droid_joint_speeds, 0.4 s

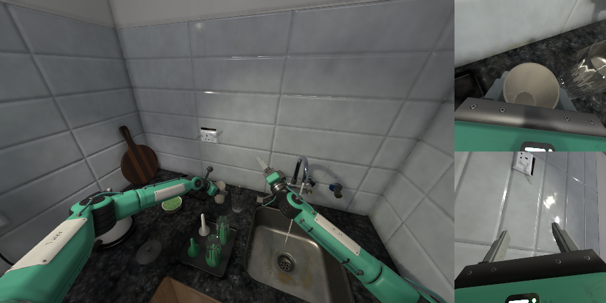R joints 42 31 -49 103 -38 -22 -40, 728 -74 331, 85 46 26, -45 37 81, 76. L joints 69 31 -88 66 101 -24 -30, 813 122 85, 53 -60 -60, -75 -66 0, 71. Torso joints 739. Base. Camera 147 11 698, 87 10 -47, 12 -99 0

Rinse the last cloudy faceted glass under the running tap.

[0.00, 0.00, 0.00, 0.00, 0.00, 0.00, 0.00, 0.31, 0.07, 0.04, -0.03, 0.09, -0.06, -0.02, 0.12, 0.54, 0.000, 0.000, 0.000, 0.000]
